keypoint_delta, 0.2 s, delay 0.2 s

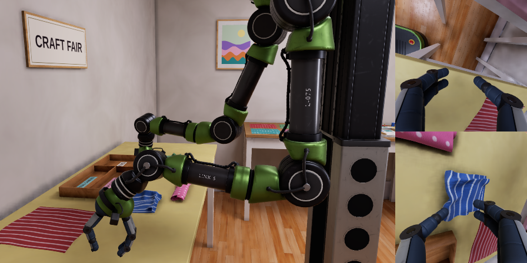R -219 443 1283, -1 90 -43, 10 -43 -90, 45, tips 0 -32 146, 12 30 147, -12 31 147. L -217 426 737, -18 98 2, -97 -18 -14, 46, tips 0 32 145, 12 -31 147, -12 -31 147. Base. Camera 1326, 0 18 98, 100 -1 0

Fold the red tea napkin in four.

R485489441484504528525517524t500499500i500501499m500501500 L472502534505503504516499496i500500500m500499499 B500500500
